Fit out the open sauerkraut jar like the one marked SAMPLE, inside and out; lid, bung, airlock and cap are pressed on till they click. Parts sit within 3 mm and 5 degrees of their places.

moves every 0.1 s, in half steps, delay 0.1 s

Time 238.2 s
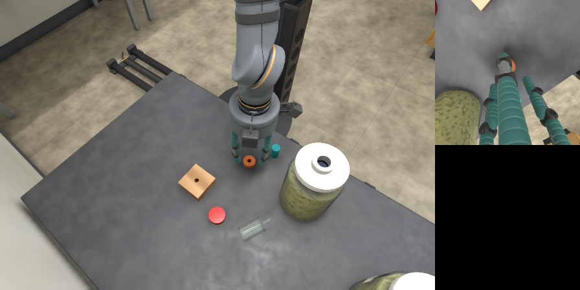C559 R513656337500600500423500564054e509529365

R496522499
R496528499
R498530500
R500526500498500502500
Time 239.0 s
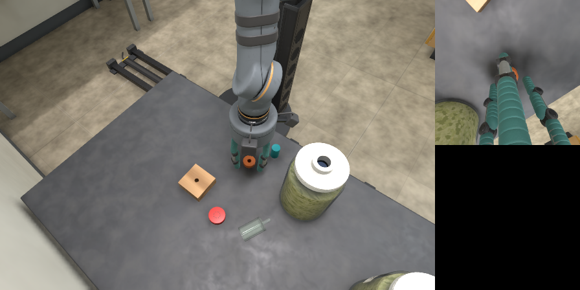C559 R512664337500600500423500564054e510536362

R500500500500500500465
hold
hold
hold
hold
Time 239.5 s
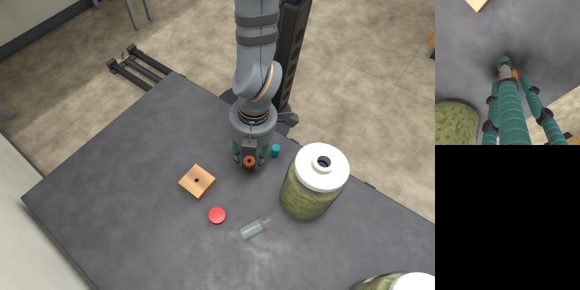C559 R512664337500600500423500564038e510536362

hold
hold
hold
hold
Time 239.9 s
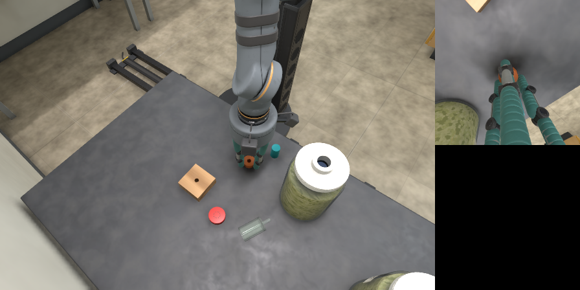C559 R512664337500600500423500564030e510536362

hold
R500480500
R500458500
R502434500
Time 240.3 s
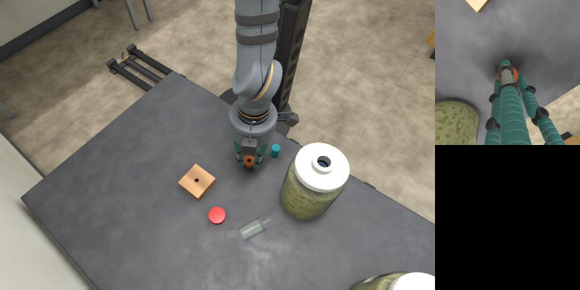C559 R512662337500600499423500564030e510535363

R505414497
R510402490
R519398486
R527400479
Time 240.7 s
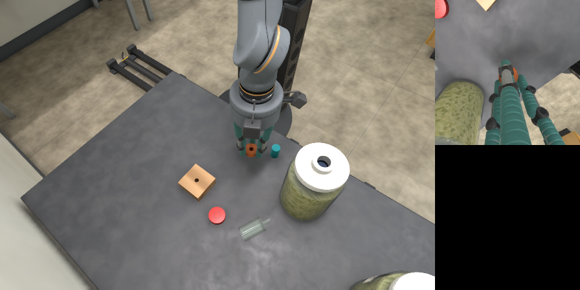C559 R514642335500600499423501564030e510518372

R534404472
R542408464
R547414459502502500500
R554422454
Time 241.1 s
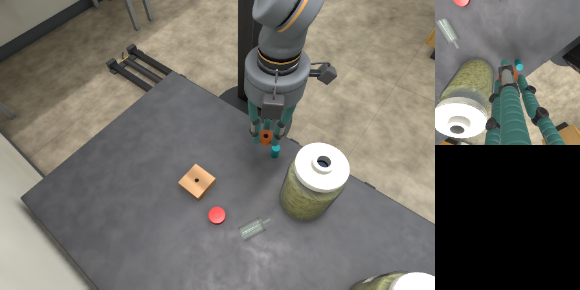C559 R521623330500600499423501564030e514512376

R561430449
R566442444
R567456442
R559484449
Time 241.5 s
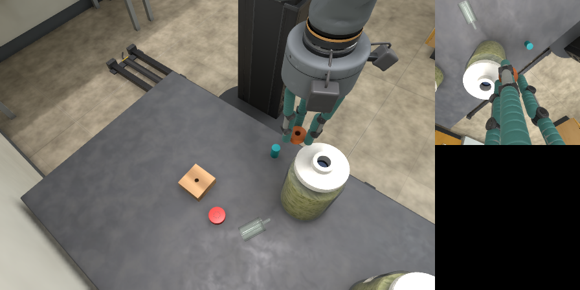C559 R536606317500600500424500564030e525516372

R545510460
R525526477
R510530492
R500520498
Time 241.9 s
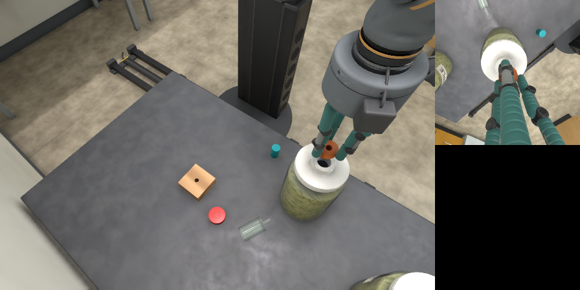C559 R544608311500600501423499564030e530523367

hold
hold
hold
R502502500
R504506499
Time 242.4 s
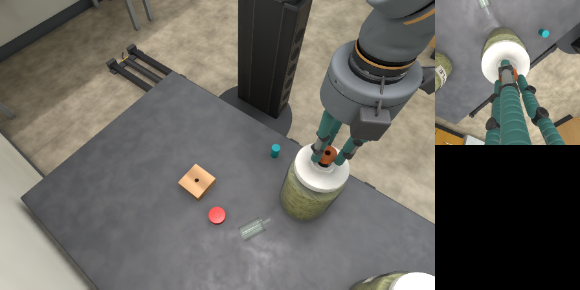C559 R544610310500600500424500564030e530524367

R504510499
R502510498498500500500
R500510500
R500510500
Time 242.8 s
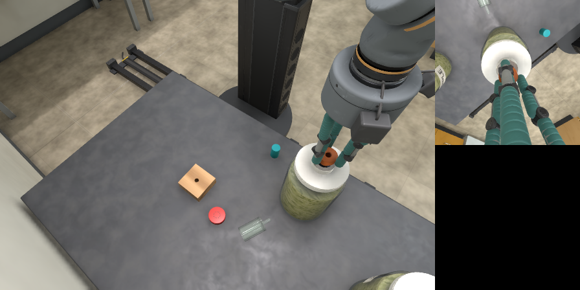C559 R545612310500600500424500564030e531524367

R500512500
R500512500
R500510500
R500510500
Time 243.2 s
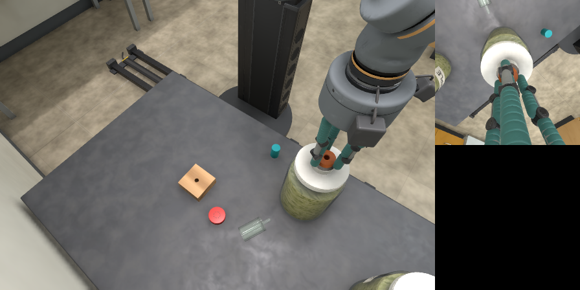C559 R544614310500600499424501565030e530525366

R500510500
R500514500
R500518500
R500522500
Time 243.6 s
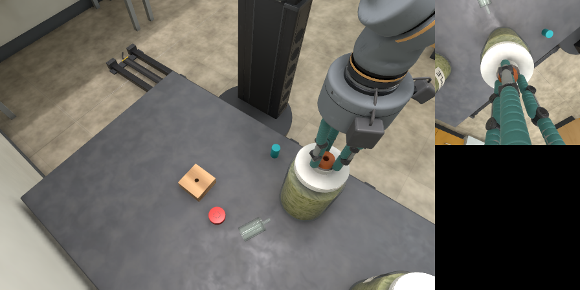C559 R544615310500600499424501564030e530525366

R500528500
R500532500
R500502498
hold
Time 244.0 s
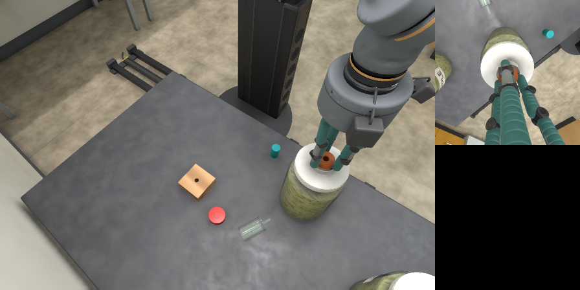C559 R544615310500600498424502564030e530525366

hold
hold
hold
hold
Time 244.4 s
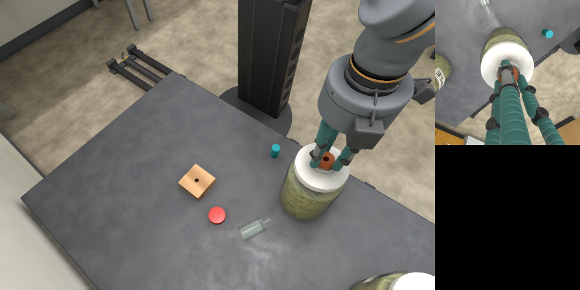C559 R544615310500600499424501564030e530525366

R500500500
R500498500
hold
R500498500
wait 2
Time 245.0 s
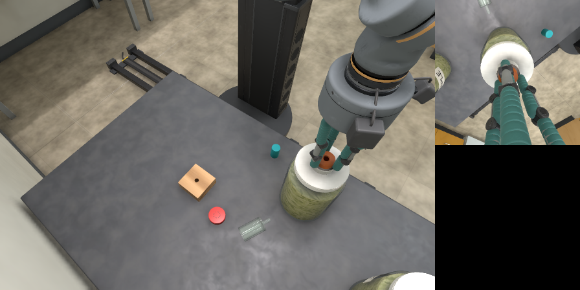C559 R544615310500600499424501564030e530525366

R500504500
R500506500500494500500
R500506500500468500500
R500506500502442500500
R502506500502430502500
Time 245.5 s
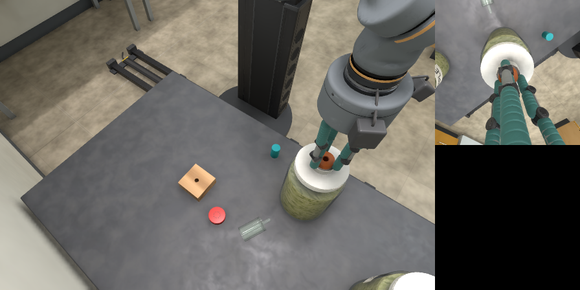C559 R544615310500600499417501556030e530525366

R502504500502432500500
R500502500502458500500
R500498500500486500500
R500498500500498500500
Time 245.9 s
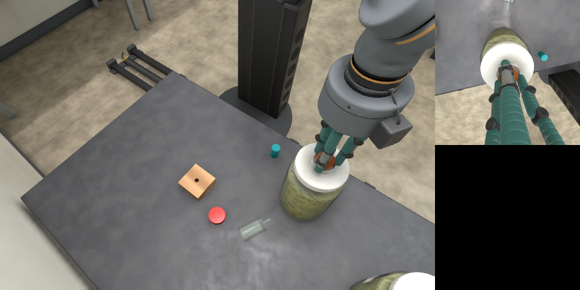C559 R544615310500600500401500515030e530526366

hold
R500498500
hold
hold
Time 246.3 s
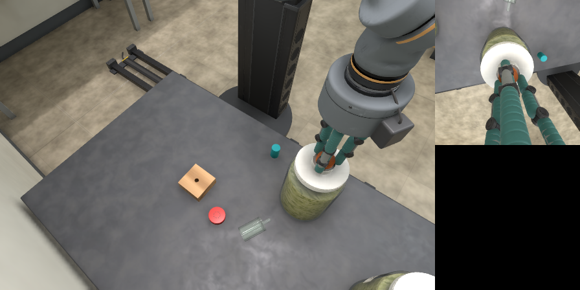C559 R544615310500600500401500514030e530526366

hold
R500504500
R500508500500494500500
R500508500500468500500
R500506500500442500500
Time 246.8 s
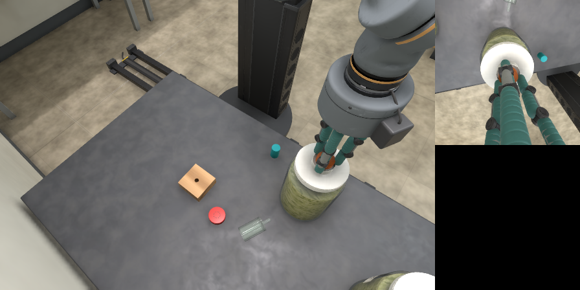C559 R544615310500600499401500512030e530526366

R500506500500430500500
R500506500500432500500
R500502500502458502500
R500498500500486500500
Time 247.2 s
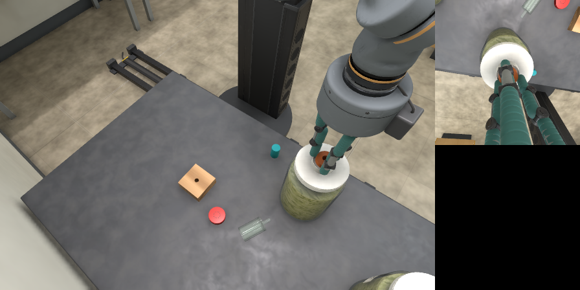C559 R544615310501600499406500465030e529526366

hold
R500498500500500500500
hold
hold
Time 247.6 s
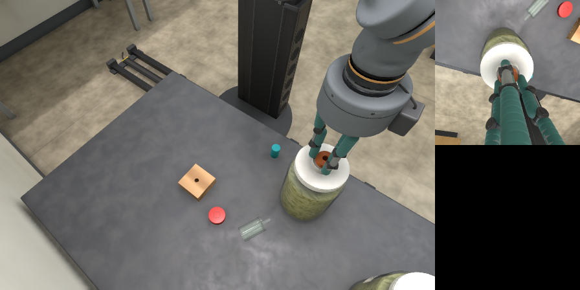C559 R544615310500600500409500460030e529526366

hold
hold
R500498500500500500515
hold
hold
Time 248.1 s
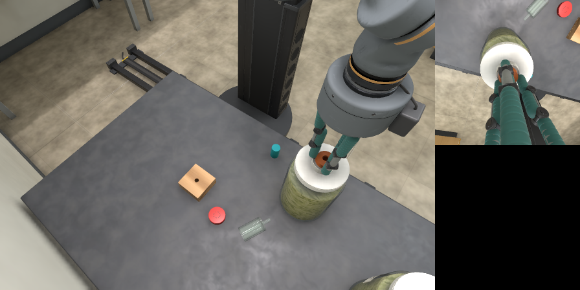C559 R544615310500600500409500460031e529526366

hold
hold
hold
R500490500
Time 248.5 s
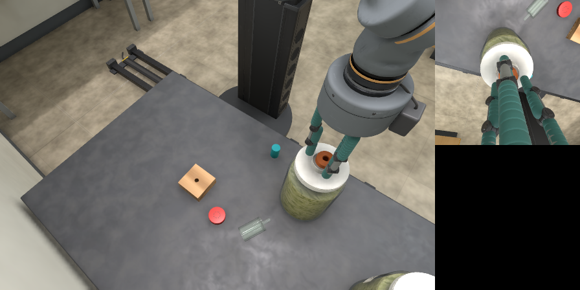C559 R544615310500600500409500460045e529526366

R500470500
R491456496498492500519
R470454486498482500500
R448470473496474499500
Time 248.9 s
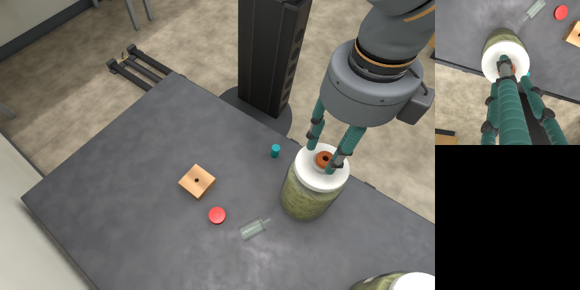C559 R543608309501600499410500455050e529524367

R436496465494466499500
R432518464494464499500
R437530467494464499500
R443538468494464501500
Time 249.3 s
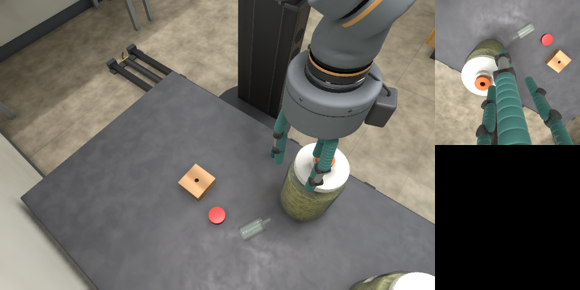C559 R529608302502600495425499434064e521526364

R451544472494462501500
R456552475492462500500
R460556476492464500500
R464558478491464502500
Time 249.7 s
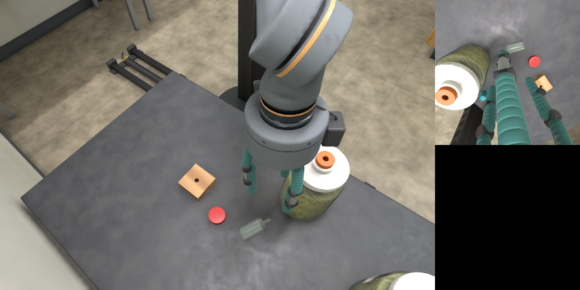C559 R518619296504600491446495416064e513533361

R469562481491464502500
R477568485491464502500
R480574486489464502500
R486578489491466502500
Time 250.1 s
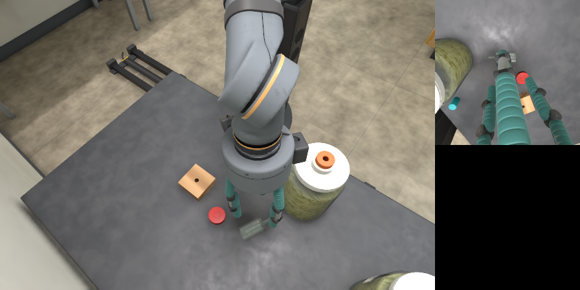C559 R512633292506599487472489405064e507541359

R489580494491468502500
R495568495493476503500
R498550498496488501500
R502528498
